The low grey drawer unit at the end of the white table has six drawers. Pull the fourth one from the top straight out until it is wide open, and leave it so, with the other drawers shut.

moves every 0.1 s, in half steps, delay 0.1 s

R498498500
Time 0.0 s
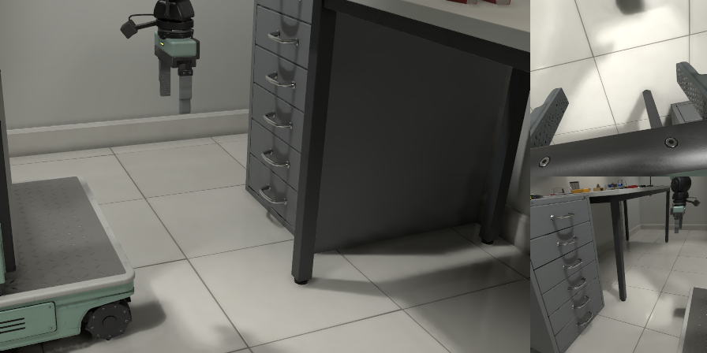C523 R462594559500600500457500590110e492456550

R498502500
R498510500e500512500
R500524500e500524500
R500536500e498536500
R500546500e500548500
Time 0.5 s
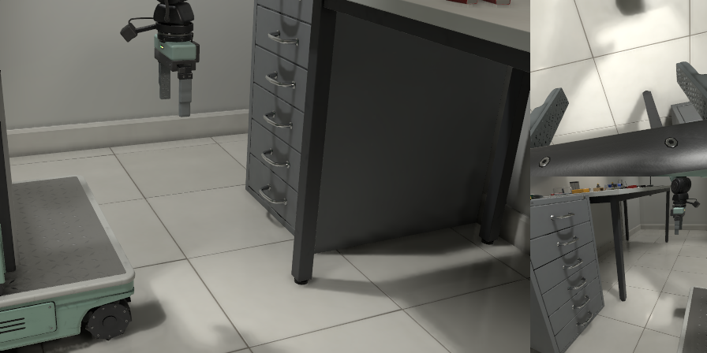C523 R462596559500600500457500590110e492458550

R498556500e504560499
R498556500e504558499
R500552500e502554500
R500546500e500548500
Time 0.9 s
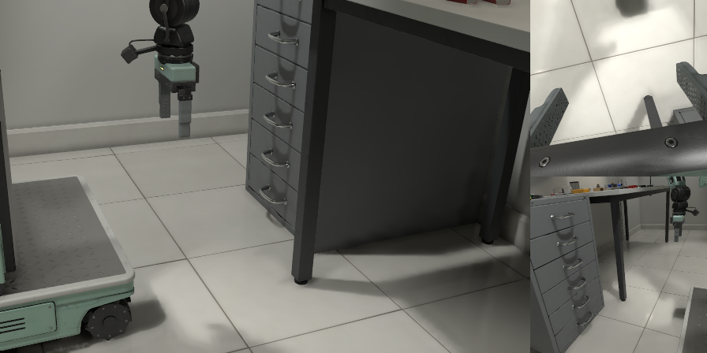C523 R462607559500600500457500590110e492469549

R500544500e500548500
R498542502e500544500
R498542502e500544500
R498540500e498542500
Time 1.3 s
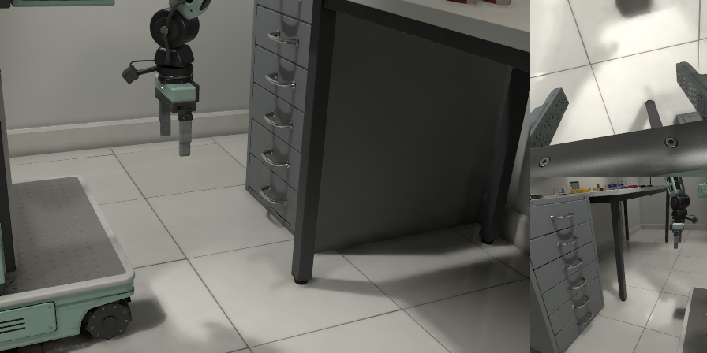C523 R462616559500600500457500590110e493478549

R500544500e500546500
R500542500e500544500
R500542500e500542500
R498540500e498542500
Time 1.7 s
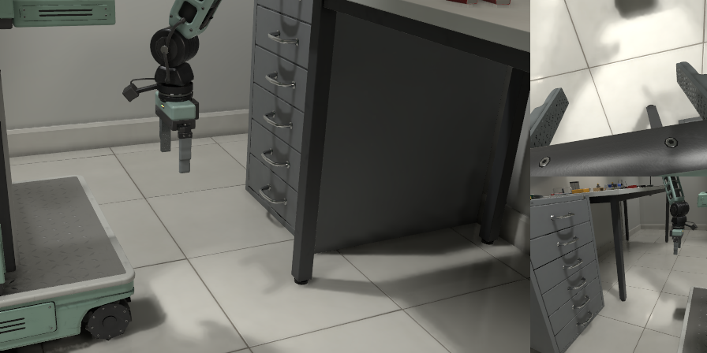C523 R462625559500600500457500590110e493487549

R498544500e500546500
R498542500e500544500
R500540500e500542500
R500534500e496534501
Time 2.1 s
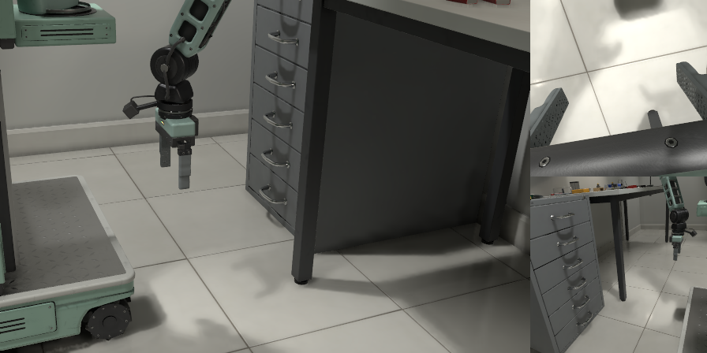C523 R462633559500600500457500590110e492496549

R500524500e494522501
hold
hold
hold
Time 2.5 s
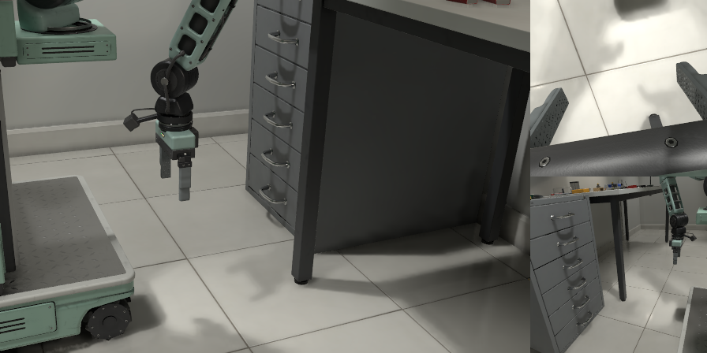C523 R462639559500600500457500590110e492500550

hold
hold
R510498516502504500460
R522496534504508501460
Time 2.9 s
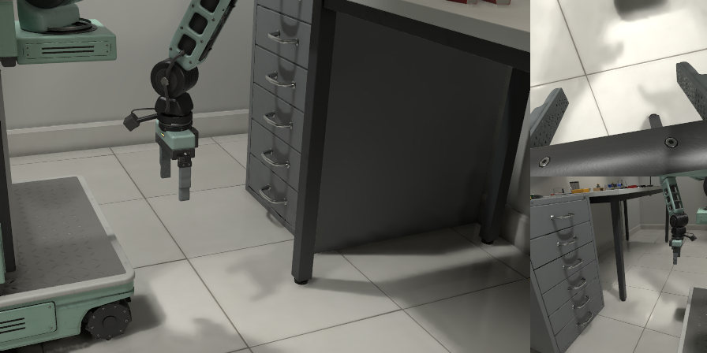C523 R462639559500600500457500590110e492500550

R538494555507516503460
R548492572507520503500
R554488591509526502460
R554486603509528502465
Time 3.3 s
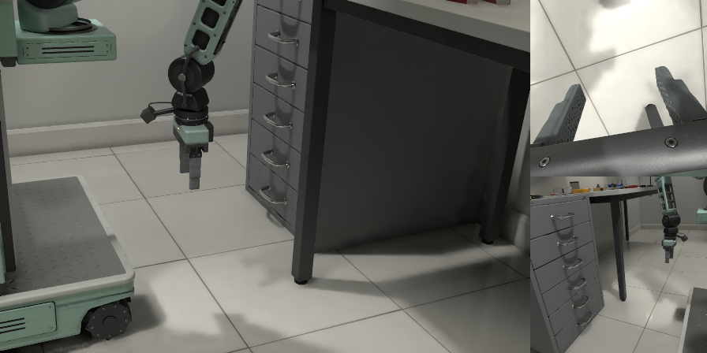C523 R470638571498600504468495594070e492497555

R554486609508532498500
R550486612507532496500
R544484613507532494500
R540484614507532492500
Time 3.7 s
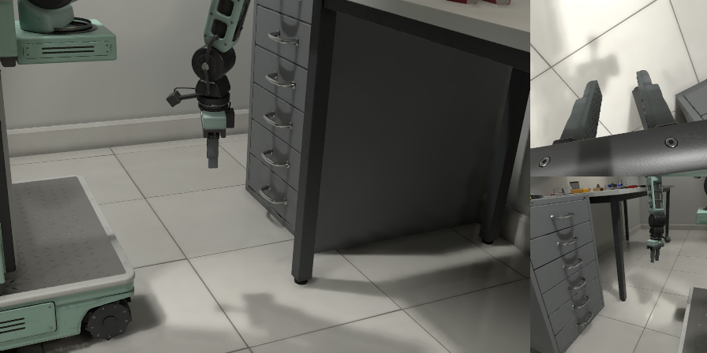C523 R480635592501600510489491599037e491494569

R537484615504532491500
R533486618504534489500
R531484618505534487500e484498577
R527484619507534484500e484504571
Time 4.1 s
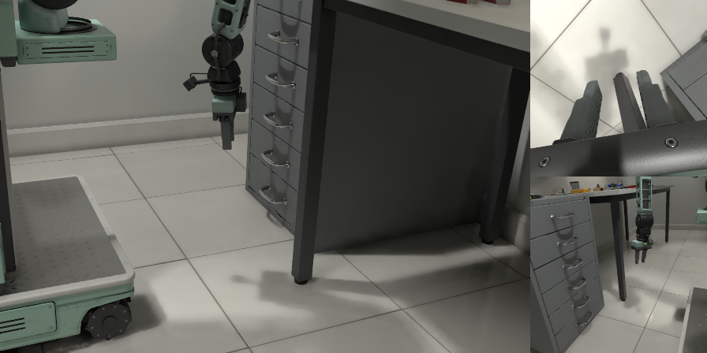C523 R488632614509599511510488599037e489492585

R525484617506534480500e482508571
R521486618506534480500
R519488619510534478500
R517488621513534475500
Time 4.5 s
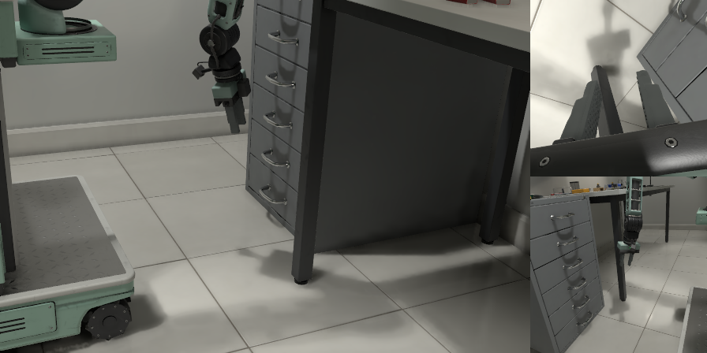C523 R493630638524596511531481593037e485493600

R515490619517534472500
R515490619520534469500
R515494618526534468500
R516496615532534467500
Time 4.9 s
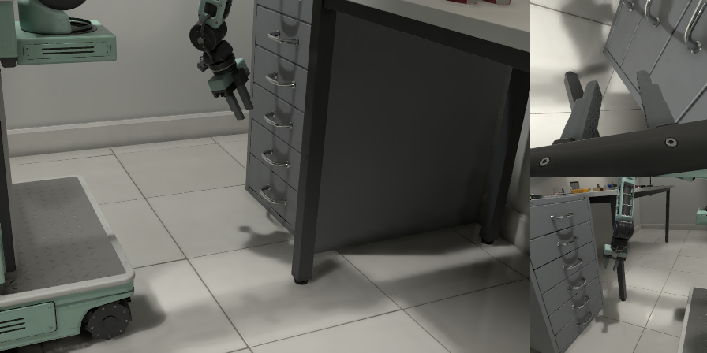C523 R496628661545588514547464581037e482499614

R515500601538532467500
R517502588542528469500
R517508570547524472500
R518512556550520475500
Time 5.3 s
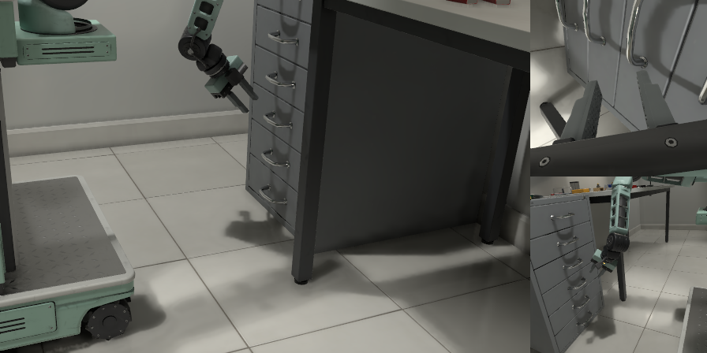C523 R499629681565572523551436557037e480512625

R517512539549516479500
R514510528544512485500
R512508516532508489500
R508506509523506493500
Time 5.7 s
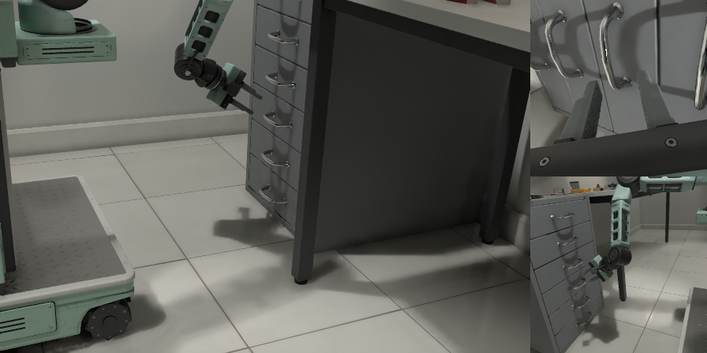C523 R502631688576554535547416528037e481526629

hold
hold
R500498500
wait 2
R507512503
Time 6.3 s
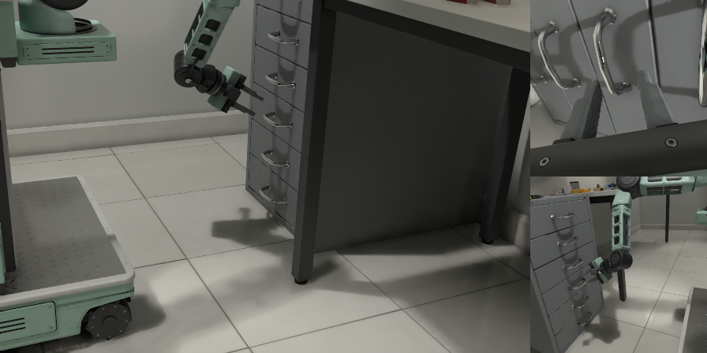C523 R503632689578550537545413521037e481531628

R518524506
R529538512
R536542515
R541544518
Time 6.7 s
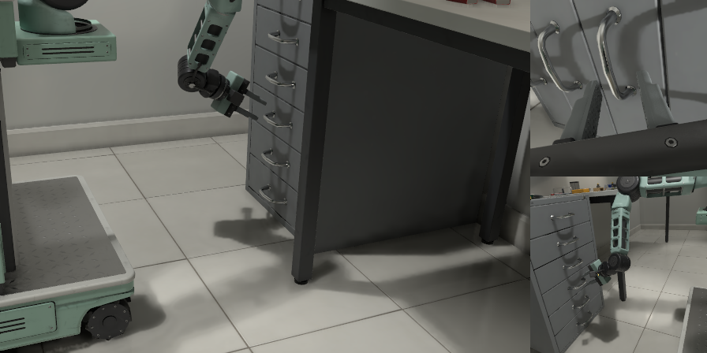C523 R506636690578550537545413521037e481534629

R543538520
R536528517
R527518511
R513508505
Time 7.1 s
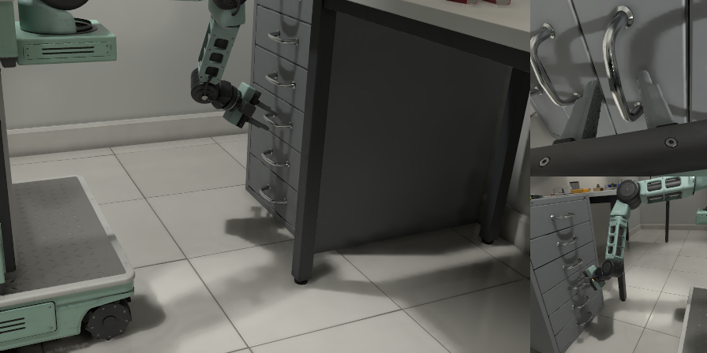C523 R514644694578550537545413522037e481542629

hold
hold
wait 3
R498496500
hold
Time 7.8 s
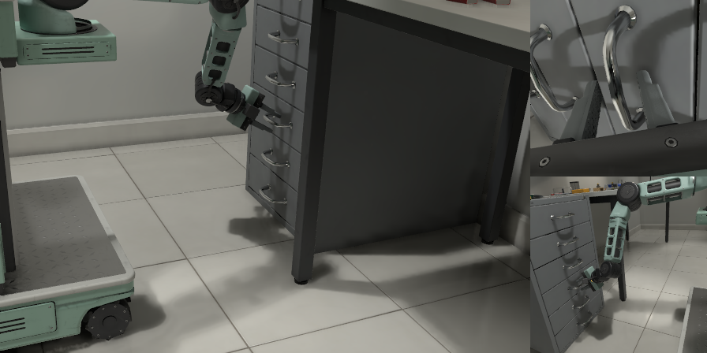C523 R516646695578550537545413522037e481544629

hold
R500496498
hold
hold
R500498500500500500463
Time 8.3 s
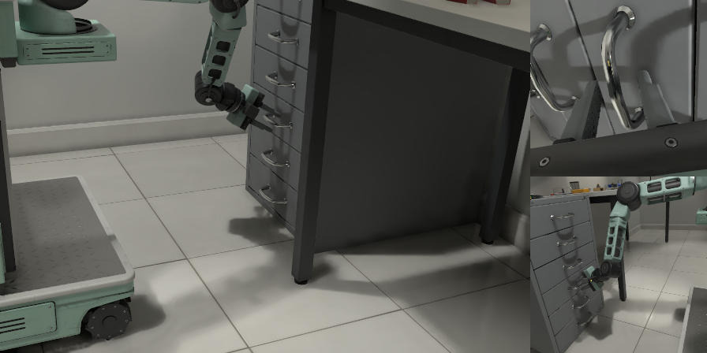C523 R516645694578550537545414522037e481543629

hold
hold
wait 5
R493494497
R482494492
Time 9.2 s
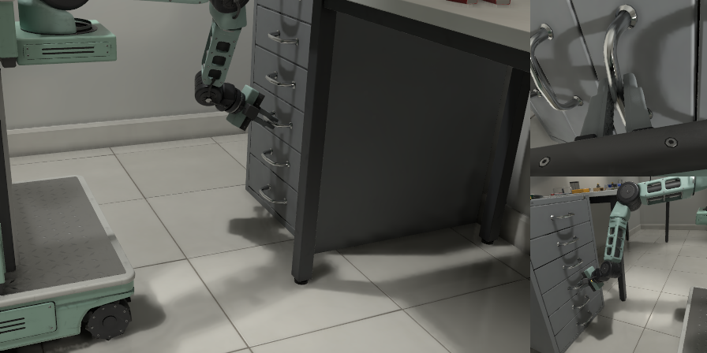C523 R516646694578551537546414522012e481543629

R461494482
R437494471
R407496456
R391496449497500505500
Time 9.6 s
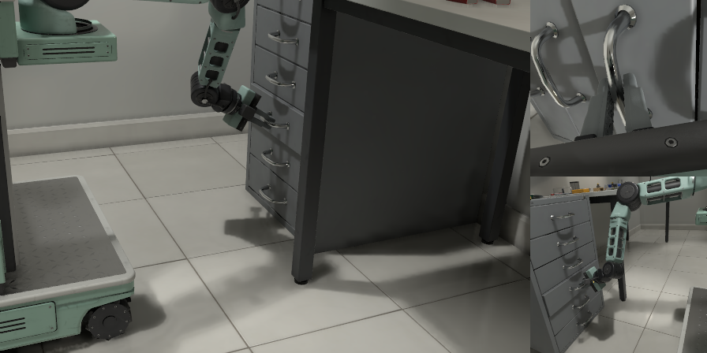C523 R512646692578550537545413521012e481543629

R391498449495500507500
R393498449494500511500
R389498448492500512500
R389498448493500514500
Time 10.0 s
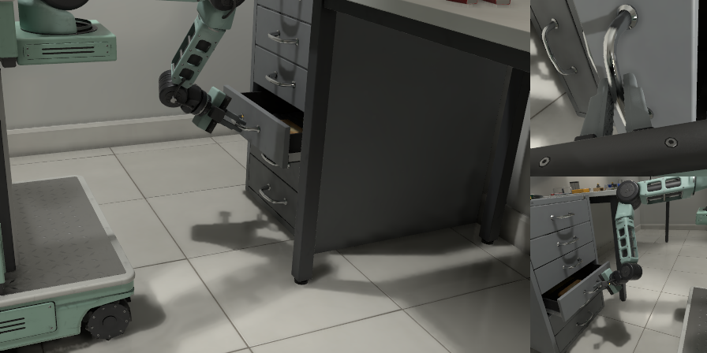C523 R491646682577553536548415522012e480542631

R389498448493500514500
R389500448491498516500
R389500448491498516500
R389500448491500516500
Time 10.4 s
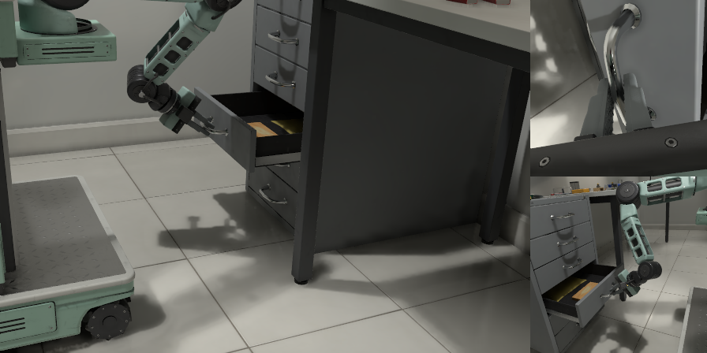C523 R470646672571561534556421526012e477543633

R389500448491500516500
R389500448492500518500
R388500446492498518500
R386500446491500516500
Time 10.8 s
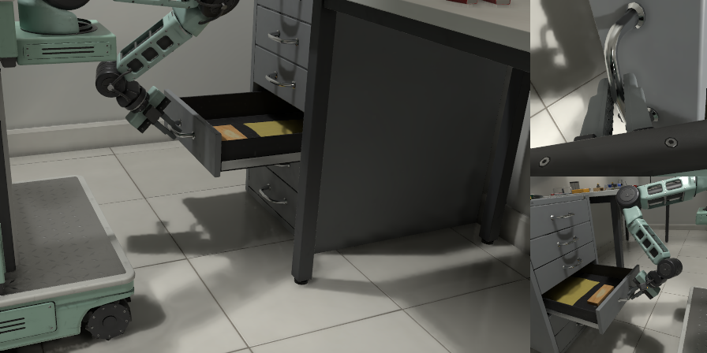C523 R448646662564570530564429530012e474548637

R386500446493500516500
R389502448493500514500e440528545
R396500453495500513500e419506560
R407500456494500511500e416498559
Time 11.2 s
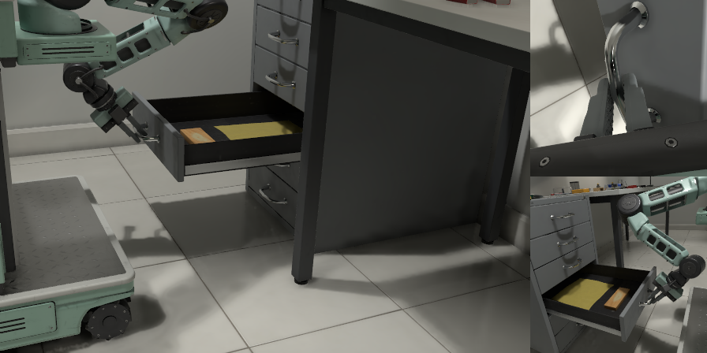C523 R427646652557577527570437533012e465556643

R425500465e426498548
R441500472497500507500e433490541
R457500480e443488532
R470500486e458488523
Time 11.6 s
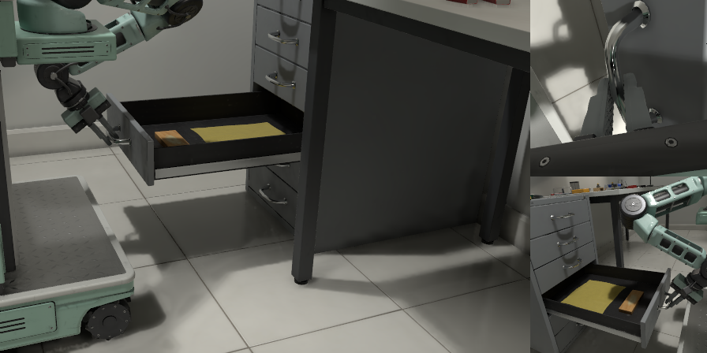C523 R411647645554581525573441534012e449556653

R482500492e479490515
Re489494506
hold
hold
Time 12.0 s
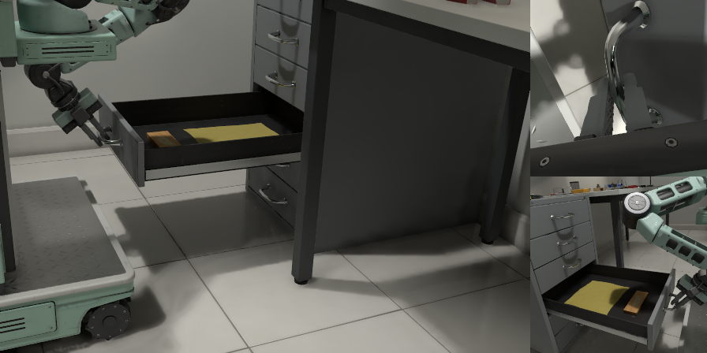C523 R408647643553581525573442535012e443554657

hold
R498500500498500502524
hold
hold
hold
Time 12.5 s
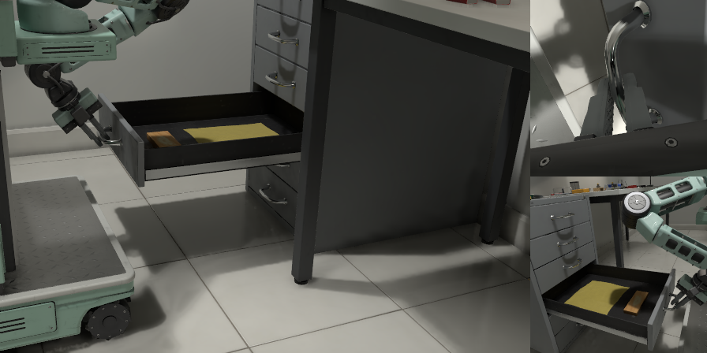C523 R408647643553581524574442535014e443554657

R500500500
hold
R498492498
R489480496
R482458494e481468514
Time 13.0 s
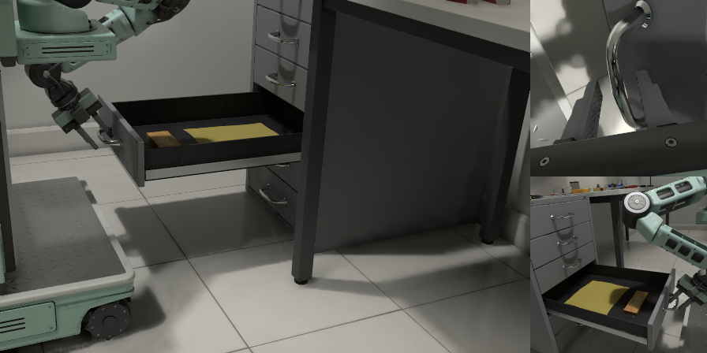C523 R407646643552582524574443535036e443554657

R479434490e466440522
R482416492e462410524
R486410493
R491408496500500500500e481404506
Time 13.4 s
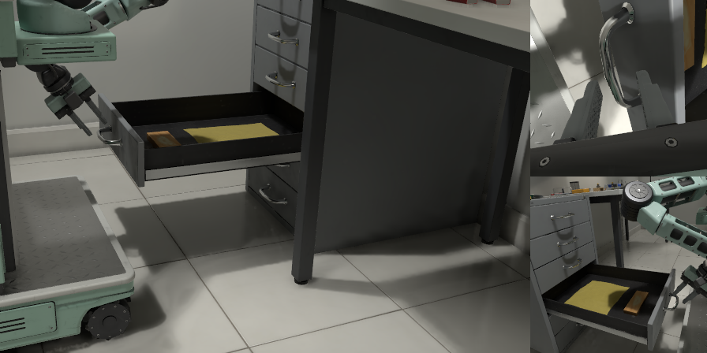C523 R404635641552582524574443535036e438543660

R496406499
R500418500
R502434502
R500458502
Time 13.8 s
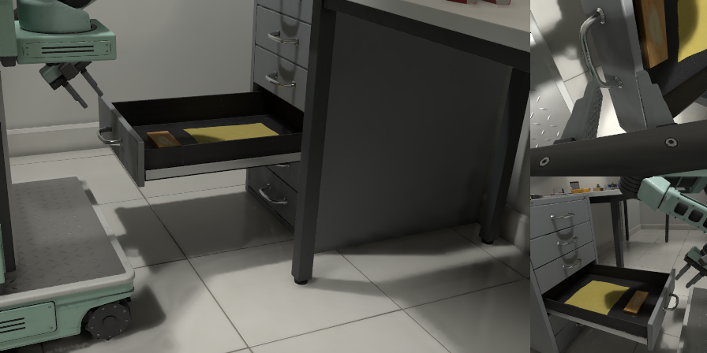C523 R403617641552582524574443535036e437525660

hold
hold
hold
hold
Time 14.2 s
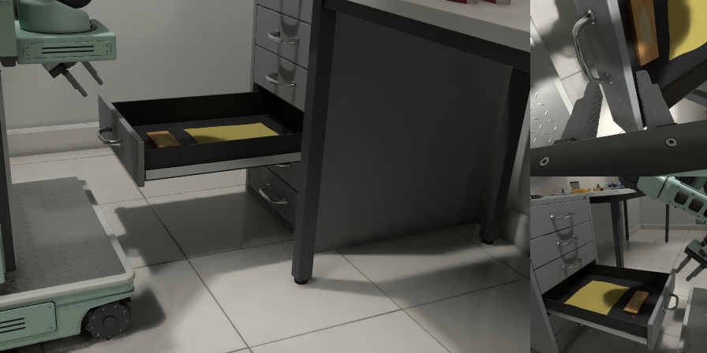C523 R403612641552582524574443535036e438520659

hold
hold
hold
hold
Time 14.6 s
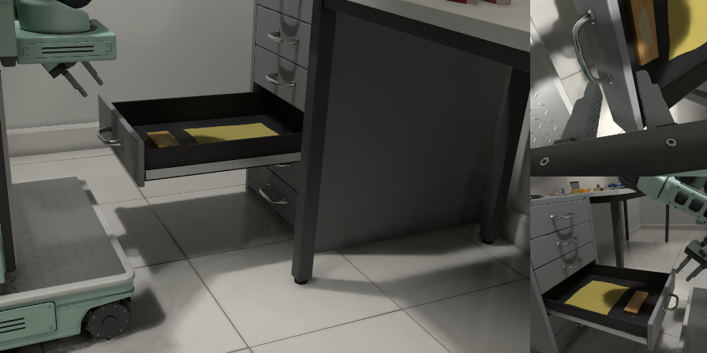C523 R403612641552582524574443535036e438521659

hold
hold
hold
hold
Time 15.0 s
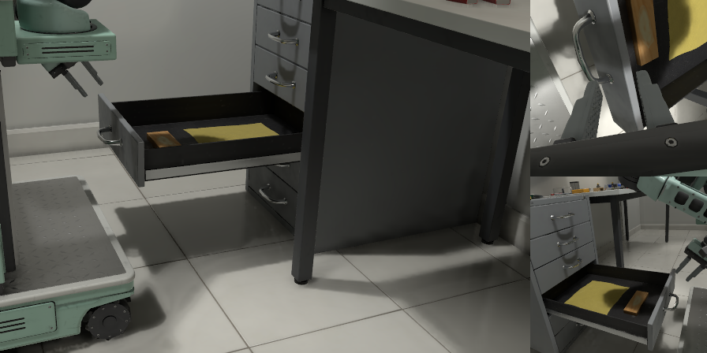C523 R403612641552582524574443535036e438521659

done
